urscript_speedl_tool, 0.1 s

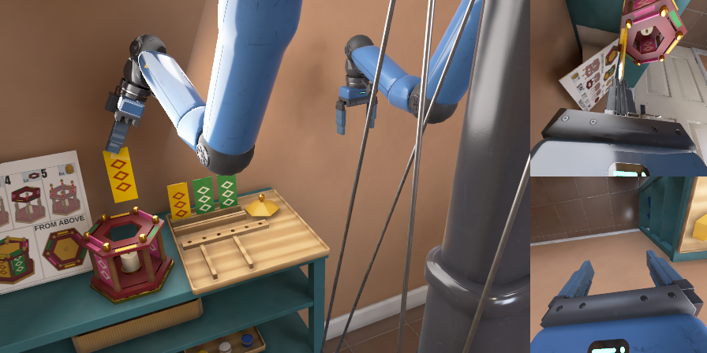R 247 432 1179, 0 100 0, -91 0 -42, 94. L -358 340 873, -47 87 -18, 37 1 -93, 2. Base. Camera 1450, -2 44 90, 100 5 0

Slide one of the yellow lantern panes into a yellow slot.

speedl(in_tool([0.000, 0.000, 0.000, 0.00, 0.00, 0.00]), a=5) # right
rq_move(0) # right
speedl(in_tool([-0.032, 0.006, 0.066, -0.03, 0.02, 0.01]), a=5) # left
rq_move(255) # left
set_base([0.000, 0.000, 0.00])
